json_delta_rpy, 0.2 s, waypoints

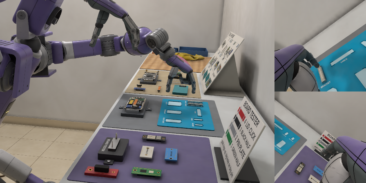R 442 -199 282, 0 0 -100, 100 0 0, 96, tips 15 -12 123, 21 106 124, 4 106 125, -13 107 122. L 671 163 70, 2 0 -100, -100 7 -2, 59, tips 15 4 125, 15 -96 125, 6 -44 74, -10 -40 66. Base. Camera 554 -1121 396, -4 97 -26, 100 6 4

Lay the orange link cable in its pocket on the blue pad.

{"left": {"position": {"x": -21.2, "y": -4.4, "z": -2.9}, "rotation": {"roll": 0.0, "pitch": 0.0, "yaw": -0.5}, "grip": 0.33, "thumb": {"thumb_x": 0.0, "thumb_y": -19.8, "thumb_z": -17.9}, "index": {"index_x": 1.1, "index_y": 20.3, "index_z": -18.1}, "middle": {"middle_x": 0.0, "middle_y": 0.0, "middle_z": 0.1}, "ring": {"ring_x": 0.0, "ring_y": -0.2, "ring_z": -0.7}}, "base": {"forward": 0.6, "left": -0.1, "turn_left": 0.0}}
